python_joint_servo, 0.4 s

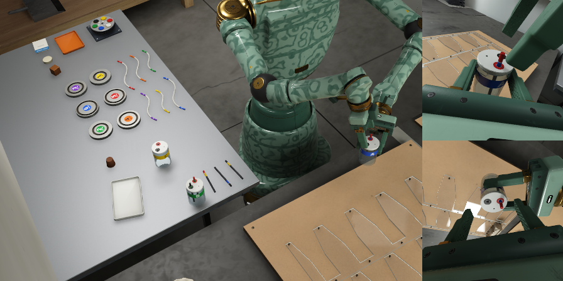R joints 84 12 -53 69 103 -120 46, 630 -68 189, 20 20 -96, -66 75 2, 76. L joints 78 23 -91 85 -12 -17 -85, 638 -56 128, 64 -74 -20, -75 -66 1, 55. Torso joints 290. Camera 1481 -888 1468, -62 23 -75, 43 90 -8
right.servo_j([1.470, 0.209, -0.931, 1.199, 1.792, -2.102, 0.795])
right.gripper.move(0.076)
left.servo_j([1.355, 0.402, -1.597, 1.475, -0.215, -0.294, -1.482])
left.gripper.move(0.055)
torso.move(0.290)

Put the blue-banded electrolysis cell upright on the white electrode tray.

right.servo_j([1.388, 0.171, -0.938, 1.137, 1.641, -1.968, 0.680])
left.servo_j([1.355, 0.402, -1.595, 1.476, -0.216, -0.294, -1.482])
left.gripper.move(0.045)
